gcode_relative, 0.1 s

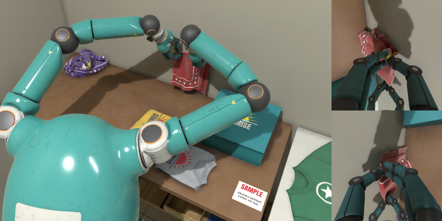R 566 -336 214, 58 -18 -79, -75 26 -61, 0, tips 0 -13 145, 12 2 145, -12 0 146. L 607 -226 212, 51 -37 -78, 75 -26 61, 0, tips 0 9 145, 12 -5 146, -12 -3 148. Base. Camera -488 -357 897, 73 12 -68, 16 -99 0

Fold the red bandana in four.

G4 P0
